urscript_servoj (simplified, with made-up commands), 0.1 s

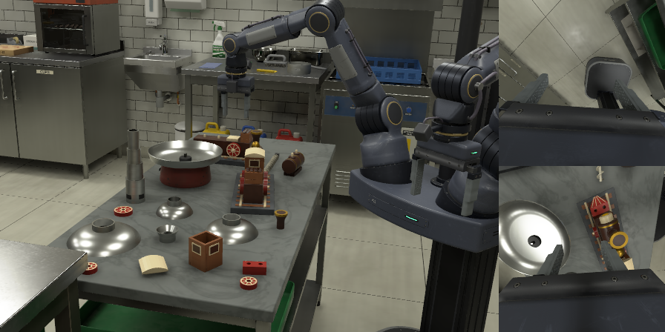R joints -6 29 -75 82 17 71 77, 336 -566 1028, -4 -3 -100, -62 79 0, 62. L joints -2 11 -10 97 -19 71 -1, 421 319 1053, 0 0 -100, 0 -100 0, 110. Torso joints 516. Base. Camera 1290 960 1441, -53 -79 -31, -84 54 3
right: servoj([-0.0981, 0.5015, -1.3061, 1.4307, 0.2926, 1.2309, 1.3441])
right: rq_move(111)
left: servoj([-0.0378, 0.1945, -0.1681, 1.6862, -0.3349, 1.2366, -0.0198])
left: rq_move(0)
set_torso([0.516])
set_base([0.000, 0.000, 0.0000])

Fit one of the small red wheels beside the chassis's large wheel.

right: servoj([-0.3066, 0.4638, -1.3791, 1.4870, 0.2979, 1.2556, 1.4633])
left: servoj([-0.0377, 0.1938, -0.1679, 1.6849, -0.3339, 1.2380, -0.0207])
